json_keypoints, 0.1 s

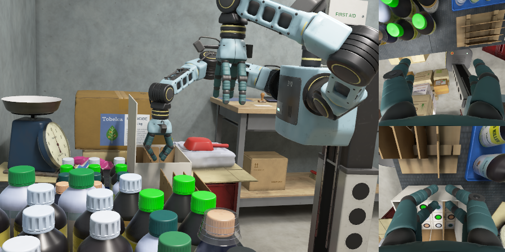R 520 -121 875, 1 -1 -100, 99 15 1, 12, tips 19 -14 131, 19 14 131, -19 14 131, -19 -15 131. L 372 289 1137, 0 0 -100, 0 -100 0, 112, tips 19 66 131, 19 -66 131, -19 -66 131, -19 66 131. Base. Camera 565 1209 1226, -11 -98 -18, -99 10 6
{"right": {"points": [518.6, -119.6, 995.4, 503.9, -123.0, 875.2, 535.6, -118.3, 875.5], "thumb": [18.6, -14.1, 131.1], "index": [18.6, 14.1, 130.7], "middle": [-18.6, 14.4, 130.8], "ring": [-18.6, -14.6, 131.0]}, "left": {"points": [371.8, 288.8, 1256.6, 371.5, 223.1, 1136.5, 371.5, 354.8, 1136.7], "thumb": [18.6, 66.1, 131.0], "index": [18.6, -66.1, 131.0], "middle": [-18.6, -66.1, 131.0], "ring": [-18.6, 66.1, 131.0]}, "base": [0.0, 0.0, 0.000]}

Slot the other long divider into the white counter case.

{"right": {"points": [505.3, -48.2, 991.8, 490.2, -50.8, 871.7, 522.5, -46.1, 871.9], "thumb": [18.6, -13.9, 130.3], "index": [18.6, 13.8, 130.0], "middle": [-18.6, 15.3, 131.0], "ring": [-18.6, -15.2, 131.2]}, "left": {"points": [371.7, 289.5, 1256.5, 371.5, 223.6, 1136.5, 371.4, 355.3, 1136.6]}}
